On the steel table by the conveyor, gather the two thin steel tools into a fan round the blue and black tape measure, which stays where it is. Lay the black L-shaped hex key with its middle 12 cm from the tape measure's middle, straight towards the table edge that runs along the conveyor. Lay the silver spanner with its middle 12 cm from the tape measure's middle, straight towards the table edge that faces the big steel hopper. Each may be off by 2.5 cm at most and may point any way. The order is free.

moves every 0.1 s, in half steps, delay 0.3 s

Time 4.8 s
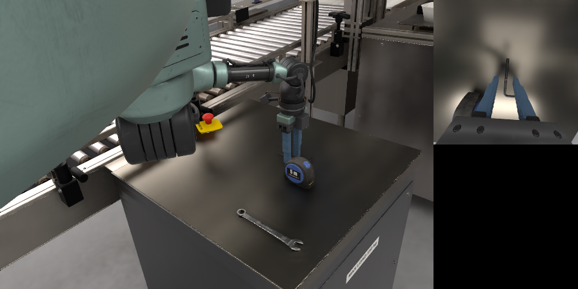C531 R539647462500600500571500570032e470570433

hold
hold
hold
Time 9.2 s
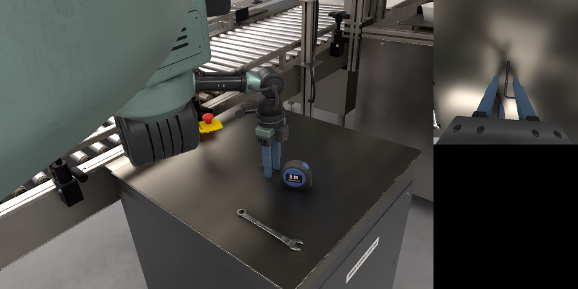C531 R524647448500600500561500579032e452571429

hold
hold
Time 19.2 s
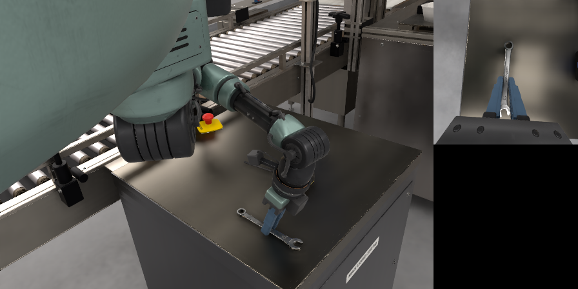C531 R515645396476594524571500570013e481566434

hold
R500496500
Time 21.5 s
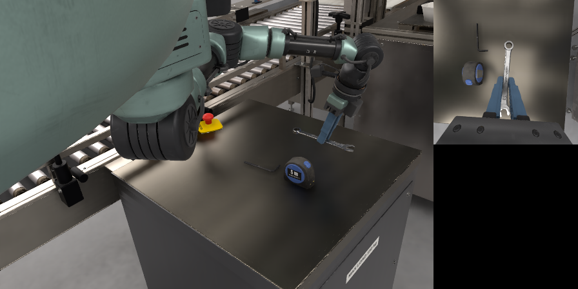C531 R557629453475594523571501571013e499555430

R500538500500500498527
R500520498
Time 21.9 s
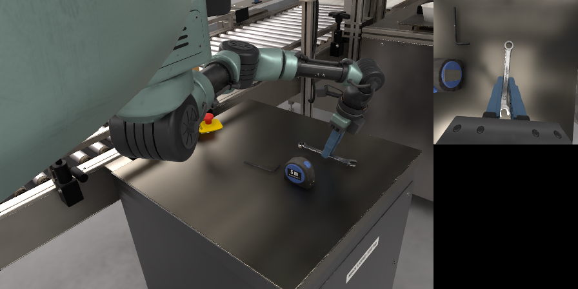C531 R561644458475594524571501570013e505565428

hold
hold
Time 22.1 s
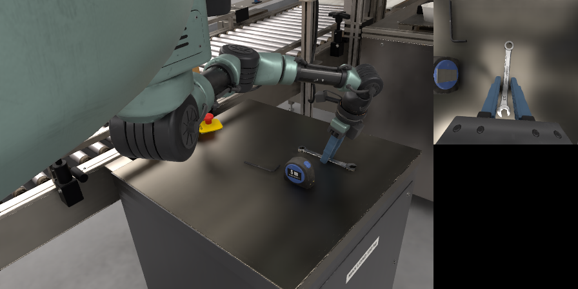C531 R561646458476594524571500570030e505566428

hold
R500482500
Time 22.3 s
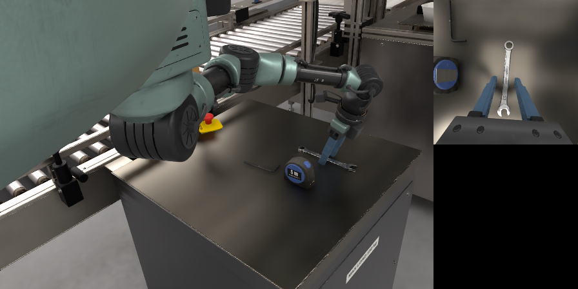C531 R561647458476594524571500570040e505566428

R498462498500500500540
R494444494
R490432488
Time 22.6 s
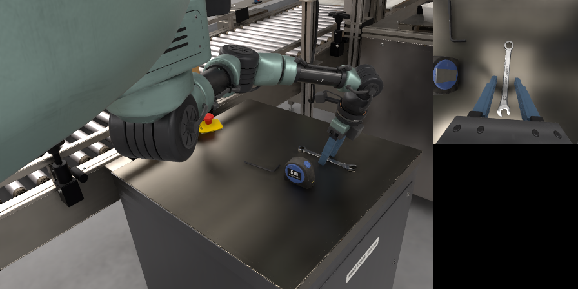C531 R561647458476594524571500570040e505566428

R486422484
R482420482e478450508
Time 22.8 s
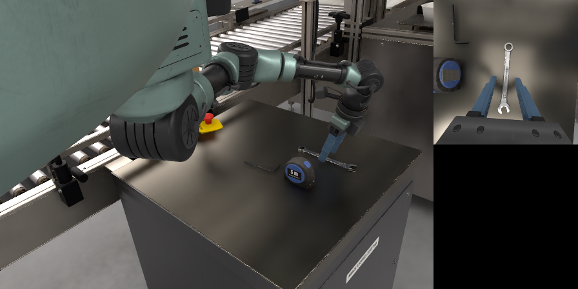C531 R561643457476594524571500570050e504564428

R482426480
R482436480
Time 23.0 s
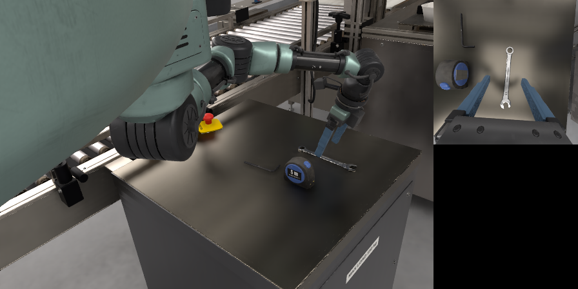C531 R560635456477594524571500570078e502561430

R486450482
R488462486
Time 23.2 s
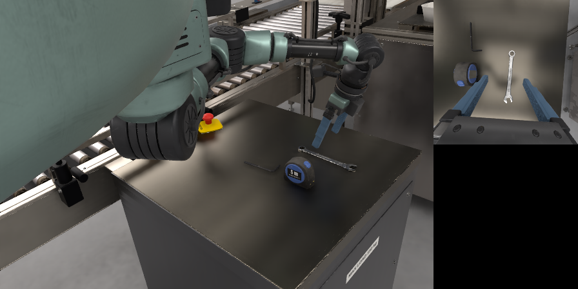C531 R558626454477594524571500570080e499555431

R492478492
hold
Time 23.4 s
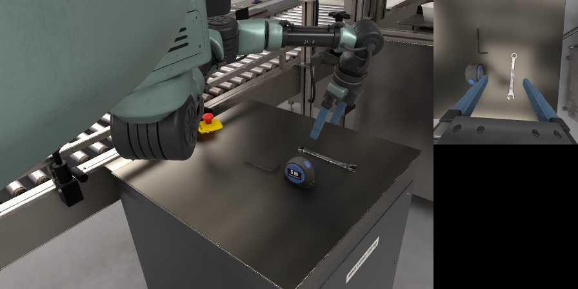C531 R556619452477594524571499570080e496551431

hold
hold
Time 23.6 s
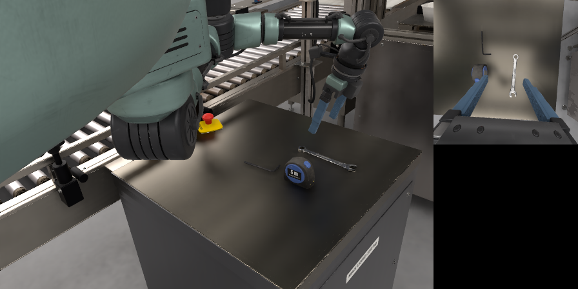C531 R555615450477594524571500570080e495549431

hold
hold
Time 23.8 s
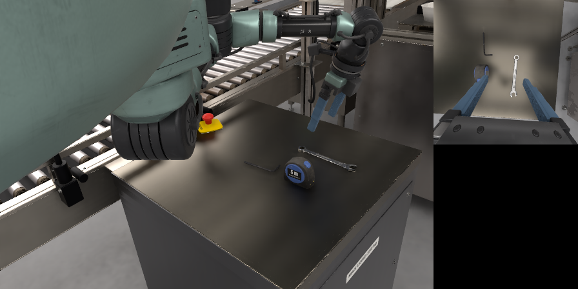C531 R554614450477594524571500570080e494549431

hold
hold
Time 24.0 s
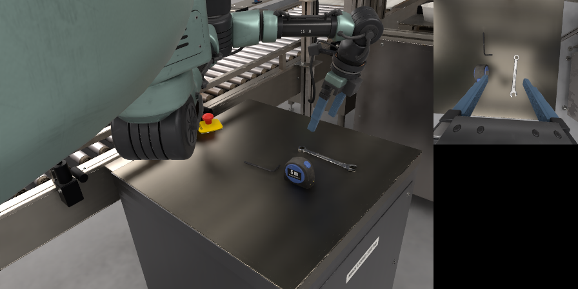C531 R555614450476594524571500570080e494549431

hold
hold
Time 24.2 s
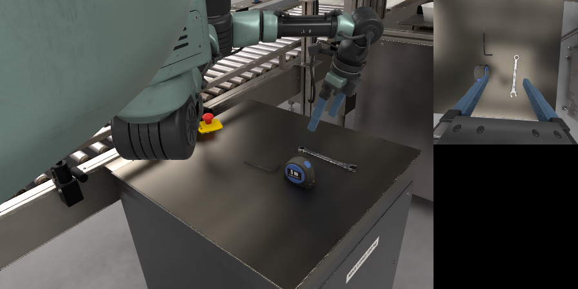C531 R555614450476594524571500570080e494549431

hold
hold
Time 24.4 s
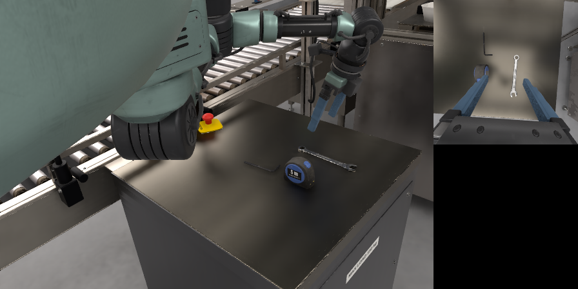C531 R555614450476594524571500570080e494549431

hold
hold
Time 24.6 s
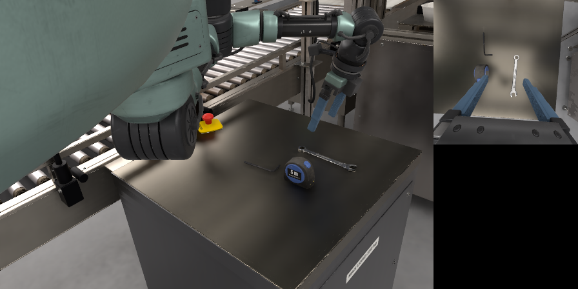C531 R555614450476594524571500570080e494549431

done
